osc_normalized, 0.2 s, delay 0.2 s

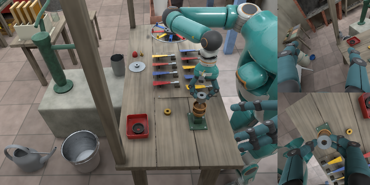R 352 -16 1001, 10 14 -98, 76 -65 -2, 30, tips 0 -23 145, 12 23 146, -12 25 147. L 462 300 1268, 84 -33 -42, -50 -77 -39, 126, tips 0 75 145, 12 -74 147, -12 -74 147. Camera 715 518 1657, -13 -69 -71, -96 27 -9

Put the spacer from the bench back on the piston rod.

[-0.002, 0.000, -0.025, 0.000, 0.000, 0.000, 0.76, 0.000, 0.000, 0.000, 0.000, 0.000, 0.000, 0.000, 0.000, 0.000, 0.000, 0.000, 0.000, 0.000, 0.000, 0.000, -1.00, 0.000, 0.000, 0.000, 0.000, 0.000, 0.000, 0.000, 0.000, 0.000]
